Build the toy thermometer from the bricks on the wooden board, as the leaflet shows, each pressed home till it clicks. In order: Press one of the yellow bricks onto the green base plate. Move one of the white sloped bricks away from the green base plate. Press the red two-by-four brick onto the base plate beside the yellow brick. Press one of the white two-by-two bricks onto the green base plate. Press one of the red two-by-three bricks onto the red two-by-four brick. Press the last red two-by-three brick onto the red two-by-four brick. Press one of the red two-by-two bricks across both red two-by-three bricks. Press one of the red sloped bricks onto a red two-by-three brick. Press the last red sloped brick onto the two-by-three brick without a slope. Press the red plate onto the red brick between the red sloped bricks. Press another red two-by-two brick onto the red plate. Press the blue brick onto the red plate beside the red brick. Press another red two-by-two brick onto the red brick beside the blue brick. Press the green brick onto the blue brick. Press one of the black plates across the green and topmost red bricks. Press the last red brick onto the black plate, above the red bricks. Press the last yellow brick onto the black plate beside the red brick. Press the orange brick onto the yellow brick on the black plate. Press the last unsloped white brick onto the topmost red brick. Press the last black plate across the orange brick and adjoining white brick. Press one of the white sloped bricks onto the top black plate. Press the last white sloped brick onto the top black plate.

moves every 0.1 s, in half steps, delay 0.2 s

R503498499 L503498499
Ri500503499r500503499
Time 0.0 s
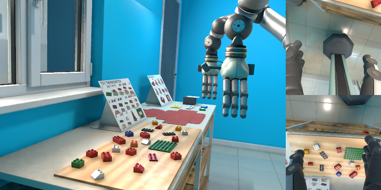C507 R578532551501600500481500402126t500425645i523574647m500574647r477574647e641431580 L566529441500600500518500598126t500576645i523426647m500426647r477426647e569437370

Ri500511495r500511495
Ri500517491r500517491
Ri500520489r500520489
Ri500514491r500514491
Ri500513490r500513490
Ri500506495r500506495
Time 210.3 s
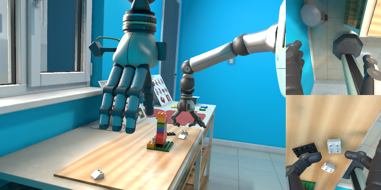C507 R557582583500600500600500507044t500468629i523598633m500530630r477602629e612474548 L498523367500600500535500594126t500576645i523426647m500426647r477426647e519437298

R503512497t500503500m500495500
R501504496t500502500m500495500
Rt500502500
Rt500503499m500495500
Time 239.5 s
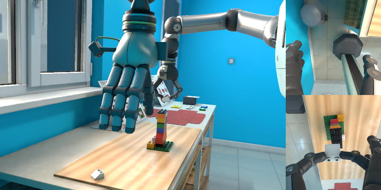C507 R527538530500600500404500530025t500477629i523578645m500520630r477578645e596447540 L498523367500600500535500594126t500576645i523426647m500426647r477426647e519437298

hold
R502498501
hold
R501500498
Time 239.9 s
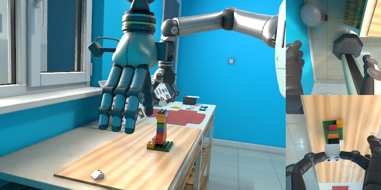C507 R523541525500600500404500527025t500477629i523578645m500520630r477578645e593447539 L498523367500600500535500594126t500576645i523426647m500426647r477426647e519437298

R498512499499500496500
R496522499499500491500
R496522499
R500516500
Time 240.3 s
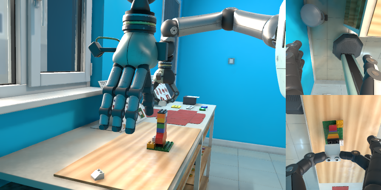C507 R523541525500600500404500527025t500477629i523578645m500520630r477578645e591447539 L498523367500600500535500594126t500576645i523426647m500426647r477426647e519437298

R503514499
R503510499500500500500
R501506496
hold
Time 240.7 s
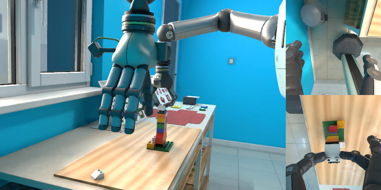C507 R522547525504600500404504527025t500477629i523578645m500520630r477578645e588449538 L498523367500600500535500594126t500576645i523426647m500426647r477426647e519438298

R500500500
R499500504
R503500505
R508502503
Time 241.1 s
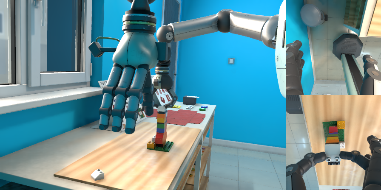C507 R522547525504600500404504527025t500477629i523578645m500520630r477578645e587450538 L498523367500600500535500594126t500576645i523426647m500426647r477426647e519437298

R509502499
R508502496
R504502495
R499504496
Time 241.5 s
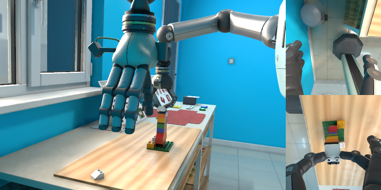C507 R522547525504600500404504527025t500477629i523578645m500520630r477578645e588450538 L498523367500600500535500594126t500576645i523426647m500426647r477426647e519437298

R499514497
R500524500
R502524501
R504522501
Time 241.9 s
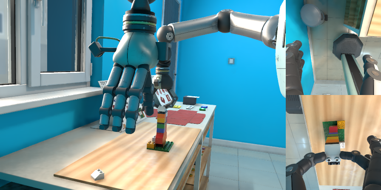C507 R522548525504600500404504527025t500477628i523578645m500520630r477578645e587450538 L498523367500600500535500594126t500576645i523426647m500426647r477426647e519437298

hold
hold
hold
R504518501
